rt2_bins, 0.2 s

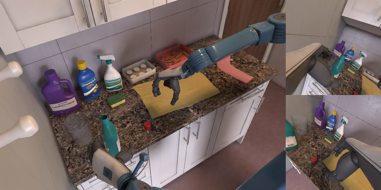R 667 396 1082, -8 23 -97, 96 27 -1, 80, tips 21 16 177, 33 117 178, 9 117 178, -14 57 94, -30 55 84. L 512 732 1148, 72 -50 -49, -63 -76 -16, 99, tips 21 -7 177, 30 -126 178, 6 -127 178, -18 -127 173, -39 -130 154. Camera 31 828 1861, 64 -31 -70, -50 -86 -7

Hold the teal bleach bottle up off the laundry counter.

0 126 155 107 134 129 133 105 128 128 128 128 128 128 128 128 128 128 128 128 128 128 128 133 136 110 109 116 143 70 128 128 128 128 128 128 128 128 128 128 128 128 128 128 128
